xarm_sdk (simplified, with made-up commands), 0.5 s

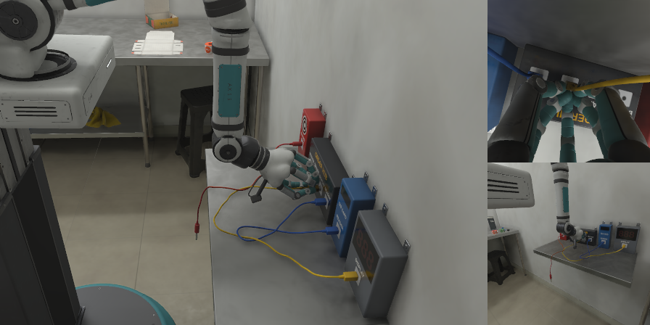R 658 50 869, 88 2 -47, 27 80 54, 6, tips 0 -18 146, 17 2 144, 5 4 145, -6 4 144, 1 -5 141. Camera 398 -819 1511, 8 83 -55, 100 -6 4
arm.set_servo_cartesian([658.0, 49.9, 868.7, 131.0, 44.1, 122.7])
arm.set_gripper_position(30)
arm.move_thumb(0.0, -18.4, 145.5)
arm.move_index(17.2, 1.9, 144.1)
arm.move_middle(4.9, 4.4, 145.0)
arm.move_ring(-6.2, 4.2, 144.5)
arm.move_little(0.8, -4.9, 141.1)

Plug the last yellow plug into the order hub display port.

arm.set_servo_cartesian([669.9, 50.5, 868.7, 130.8, 44.2, 122.6])
arm.set_gripper_position(15)
arm.move_thumb(0.0, -11.4, 141.8)
arm.move_index(5.5, -2.0, 139.2)
arm.move_middle(-1.7, -2.2, 137.2)
arm.move_ring(1.4, -1.4, 137.9)
arm.move_little(1.4, 0.7, 138.5)
